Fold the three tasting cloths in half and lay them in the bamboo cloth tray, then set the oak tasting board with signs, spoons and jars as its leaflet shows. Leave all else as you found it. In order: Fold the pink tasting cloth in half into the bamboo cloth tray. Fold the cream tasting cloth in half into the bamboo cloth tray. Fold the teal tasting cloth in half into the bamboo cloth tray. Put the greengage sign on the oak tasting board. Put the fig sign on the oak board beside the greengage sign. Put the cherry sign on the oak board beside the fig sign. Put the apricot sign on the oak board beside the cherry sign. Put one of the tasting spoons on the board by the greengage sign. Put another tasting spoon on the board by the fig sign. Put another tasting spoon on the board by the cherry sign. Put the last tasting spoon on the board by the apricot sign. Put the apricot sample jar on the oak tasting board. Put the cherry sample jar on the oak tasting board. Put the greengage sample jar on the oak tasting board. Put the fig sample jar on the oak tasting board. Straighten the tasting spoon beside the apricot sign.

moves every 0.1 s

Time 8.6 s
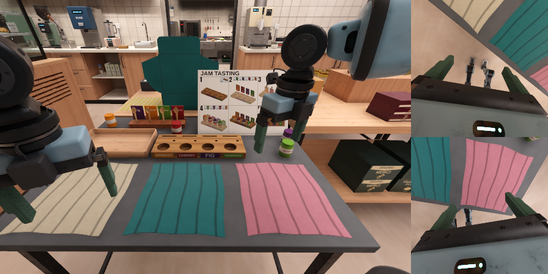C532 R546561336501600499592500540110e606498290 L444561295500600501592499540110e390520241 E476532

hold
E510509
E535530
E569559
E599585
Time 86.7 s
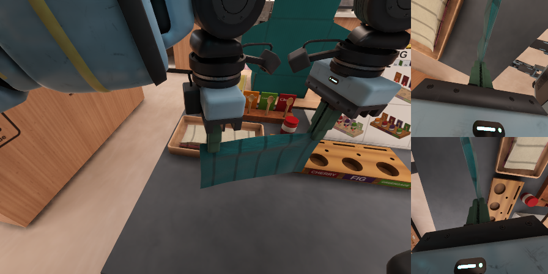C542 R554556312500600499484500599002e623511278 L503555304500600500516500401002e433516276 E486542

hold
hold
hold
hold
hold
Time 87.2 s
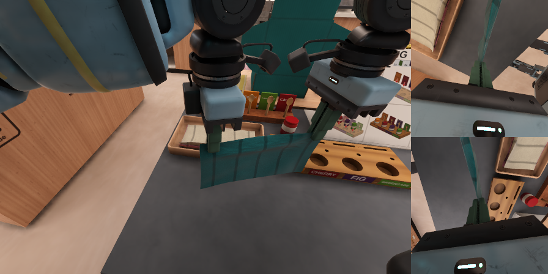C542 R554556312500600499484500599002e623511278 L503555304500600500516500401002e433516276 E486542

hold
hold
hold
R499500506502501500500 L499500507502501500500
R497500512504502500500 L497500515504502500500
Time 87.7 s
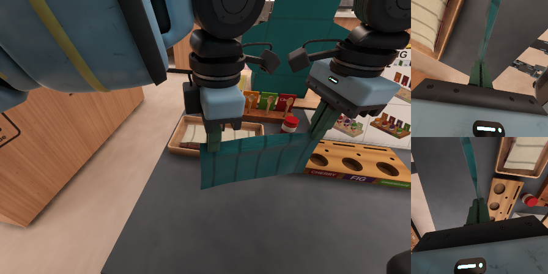C542 R554556313500600501484499599002e623511278 L503554305500600501516501401002e433516276 E486542

R496501515506502500500 L495501521506502500500
R496501517507503500500 L495501523507503500500
R496500519508504500500 L495501525508503500500
R496500521508504500500 L495501527508504500500
R495501523509503500500 L494501530509504500500
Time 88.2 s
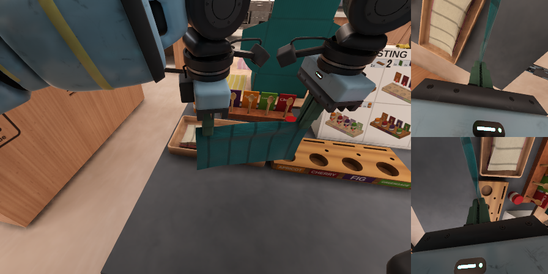C542 R552556323500599513490487599002e620509280 L500555318501599514510514401002e433517276 E486542

R494501524509504500500 L494501532509504500500e500500500
R494501525509504500500 L494501533510504500500e501498500
R494501526510504500500 L494501533510504500500
R494501526511505500500 L494501534510504500500
R493500526511505500500e491500508 L494501535510505500500
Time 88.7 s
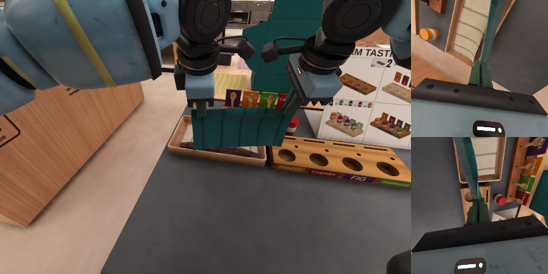C542 R549557336503595531498469595002e616508283 L497555336502595531503530405002e434518276 E486542

R493500527510504500500 L494501535511505500500
R493501527510504500500 L494501535511505500500
R493501526510505500500 L494501535510504500500
R494500526510505500500 L494501534510504500500
R494500525510504500500 L494501533510504499500e501505501
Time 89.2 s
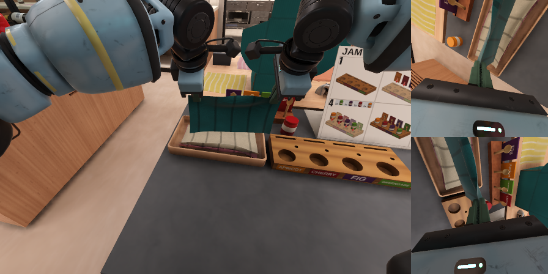C542 R546557351507588547506452588002e610507288 L494556355506588547495548412002e435521278 E486542

R493501524510504501500 L494501532510504499500e501505501
R494501523509504501500 L495500530509504500500e504507501
R495501522508504500500 L496501528509504500500e505507502
R495501520508503500500 L496501526508504500500
R495500518508503500500 L496500524507503500500
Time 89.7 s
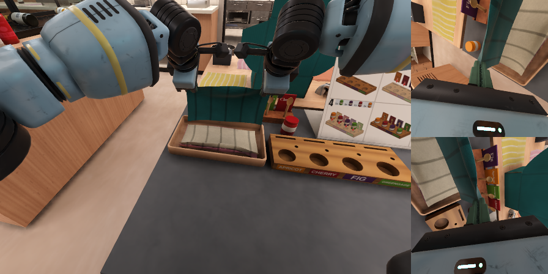C542 R542557363510579560511439578002e604507292 L491556371510579560489561422002e438525278 E486542

R496500516506503500500 L497500521506503500500
R496500513505502500500 L497500517506502500500
R498500507 L498501510
R499500502
hold
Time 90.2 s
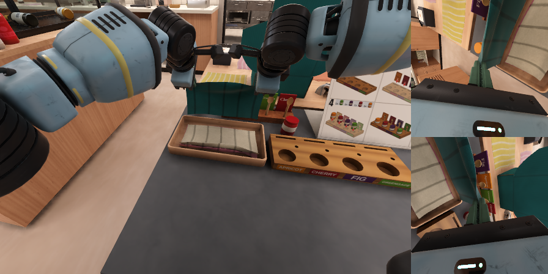C542 R541557369512574566514433573002e601507294 L490556378512574566486567427002e441527279 E486542

hold
hold
hold
hold
hold
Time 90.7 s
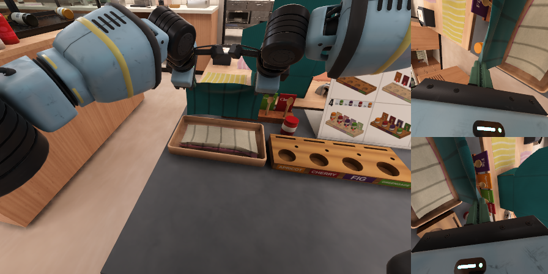C542 R541557369512575566514433573002e600507294 L490556378512574566486567427002e441527279 E486542

hold
R500511500 L500511500
R500522499e501511505 L500522499
R500525498 L500525498
R499521497 L500521497500501500500
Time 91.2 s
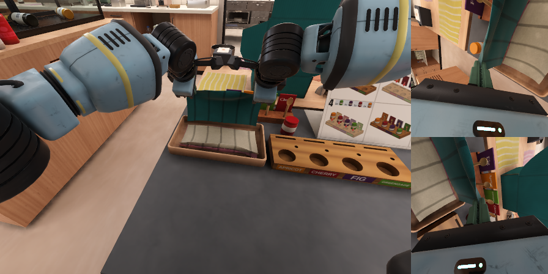C542 R541565368512574566514433573002e601510295 L490564378512574566486567427002e438531279 E486542

R499515494 L499514494
R498509492 L498510492
R498508490 L498508489499500500500
R498509488499501500500 L497509488
R498510486498501500500 L497510486498500500500e486498498
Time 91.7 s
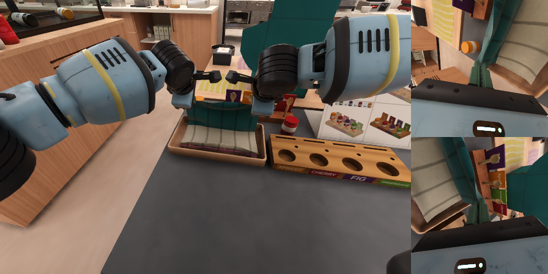C542 R540571364512575565514433573002e601512296 L489570373513575565486566427002e432533279 E486542

R497511484498500500500 L497511485
R498513484498500501500 L497512484498500501500
R498514483498500501500 L497514483498500501500
R497514483498500500500 L497514483498500500500
R496513483498500500500 L497514483498500500500
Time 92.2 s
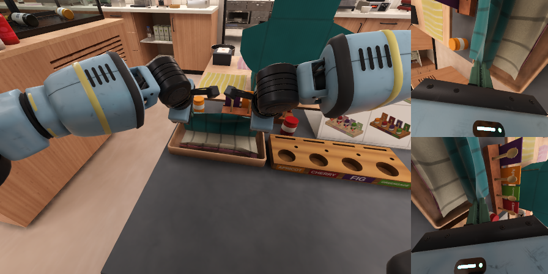C542 R539578355512577563514436576002e602513296 L488577364512577563486564424002e424534278 E486542

R496513484498500500500e500508503 L497514483498500501500
R497514484498500500500e502506502 L497514483498500501500
R498514483e500505502 L497513483498500500500
R497513483498500501500 L497512483498500500500
R497512484 L497511484
